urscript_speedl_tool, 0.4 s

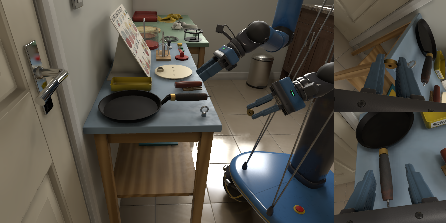R 124 302 754, -79 60 -14, -6 14 99, 50. L 256 343 578, -88 48 -5, -39 -64 67, 22. Base. Camera 418, 1 52 86, 100 -1 0

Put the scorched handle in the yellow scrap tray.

speedl(in_tool([-0.033, -0.058, 0.042, -0.18, 0.09, -0.25]), a=5) # right
rq_move(120) # right
speedl(in_tool([0.019, -0.022, -0.013, -0.01, 0.01, -0.12]), a=5) # left
rq_move(254) # left
set_base([0.000, 0.000, 0.000])
